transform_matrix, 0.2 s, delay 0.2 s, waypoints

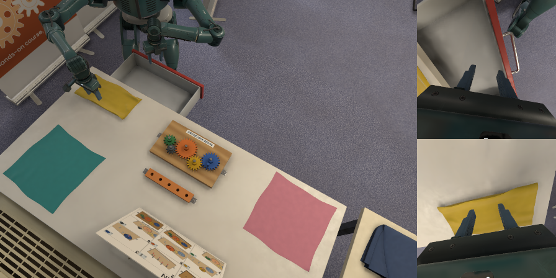R 590 -204 880, 0 1 -100, -55 -83 0, 51. L 357 74 854, 4 -8 -100, -38 92 -9, 48. Base. Camera 1345 231 1955, -42 8 -90, 6 100 6
right matrix: 0.833 -0.553 -0.003 0.590 -0.553 -0.833 0.008 -0.204 -0.007 -0.005 -1.000 0.880; gripper: 0.051
left matrix: -0.924 -0.381 0.042 0.357 -0.383 0.920 -0.083 0.074 -0.007 -0.093 -0.996 0.854; gripper: 0.048
base: 0.000 0.000 0.000

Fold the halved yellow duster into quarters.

right matrix: 0.831 -0.556 -0.003 0.590 -0.556 -0.831 0.008 -0.202 -0.006 -0.005 -1.000 0.872
left matrix: -0.988 -0.113 0.106 0.394 -0.120 0.990 -0.070 0.022 -0.097 -0.082 -0.992 0.864
